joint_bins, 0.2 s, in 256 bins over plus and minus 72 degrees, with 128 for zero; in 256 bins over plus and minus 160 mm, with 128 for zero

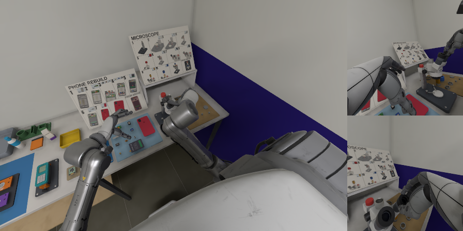R joints 5 12 -21 132 -42 -94 84, 530 -314 280, 63 -5 -78, 33 -89 32, 28, tips 15 29 134, 26 72 135, 6 73 135, -12 47 60. L joints 11 14 -33 122 25 -47 25, 551 -30 223, 19 -66 -73, -80 33 -51, 104, tips 9 10 133, 25 -112 135, 7 -113 135, -11 -113 131. Torso joints 887. Base. Head -29 50. Camera 120 -37 741, 56 -31 -77, -49 -87 0

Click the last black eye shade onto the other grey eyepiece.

128 128 128 127 128 129 129 31 128 128 128 128 128 128 128 128 128 128 128 128 128 128 128 128 128 128 128 255 128 128 128 128 128 128 128 128 128 128 128 128 128 128 128 128 128 128
